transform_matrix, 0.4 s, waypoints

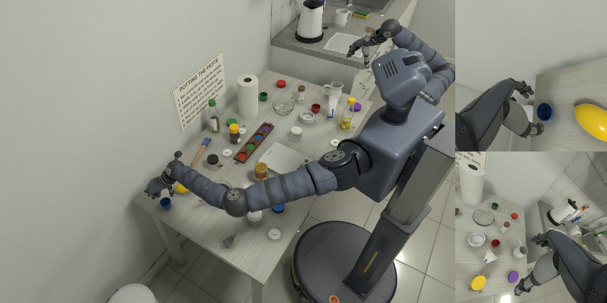R 440 -440 1107, 0 0 -100, 98 -21 0, 96, tips 15 -12 123, 21 106 124, 4 106 125, -13 107 122, -28 104 102. L 624 609 848, 0 -1 -100, -73 -68 0, 66, tips 15 -6 124, 24 -87 125, 6 -87 125, -10 -41 66, -21 -39 60. Base. Camera -219 845 1957, 55 -40 -73, -64 -76 -7
right matrix: 0.208 0.978 -0.002 0.440 0.978 -0.208 0.002 -0.440 0.002 -0.002 -1.000 1.107; gripper: 0.096; thumb: 0.015 -0.012 0.123; index: 0.021 0.106 0.124; middle: 0.004 0.106 0.125; ring: -0.013 0.107 0.122; little: -0.028 0.104 0.102
left matrix: 0.683 -0.730 0.002 0.624 -0.730 -0.683 -0.009 0.609 0.008 0.004 -1.000 0.848; gripper: 0.066; thumb: 0.015 -0.006 0.124; index: 0.024 -0.087 0.125; middle: 0.006 -0.087 0.125; ring: -0.010 -0.041 0.066; little: -0.021 -0.039 0.060
base: 0.000 0.000 0.000

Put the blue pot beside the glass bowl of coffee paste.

right matrix: 0.208 0.978 -0.002 0.440 0.978 -0.208 0.002 -0.440 0.002 -0.002 -1.000 1.108
left matrix: 0.699 -0.715 0.003 0.627 -0.715 -0.699 -0.002 0.612 0.003 -0.001 -1.000 0.834; index: 0.024 -0.088 0.125
